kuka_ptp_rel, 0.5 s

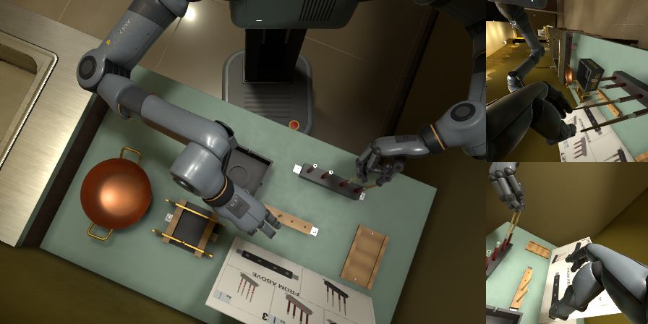R joints 42 54 -29 120 69 -69 10, 567 -88 288, 9 12 -99, 64 75 15, 83, tips 17 -4 124, 29 102 125, 6 88 125, -13 40 67. L joints 2 61 2 116 -73 61 70, 485 182 273, 72 -28 -64, 36 93 -1, 20, tips 17 -28 123, 25 -66 124, 6 -65 125, -13 -40 67. Torso joints 704. Base. Camera 594 -114 1159, -16 0 -99, 0 100 0

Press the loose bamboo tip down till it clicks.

R: PTP_REL {A1 -0.03, A2 -0.08, A3 -0.29, A4 0.16, A5 -0.40, A6 0.13, A7 -0.14}
R: GRIP(95.8)
R: SET_thumb({thumb_x -0.3, thumb_y 0.1, thumb_z -0.1})
R: SET_index({index_x 0.0, index_y -1.9, index_z 0.0})
R: SET_middle({middle_x 0.0, middle_y 0.7, middle_z -0.5})
L: PTP_REL {A1 0.23, A2 0.22, A3 0.19, A4 0.05, A5 0.20, A6 0.15, A7 0.31}
L: GRIP(21.9)
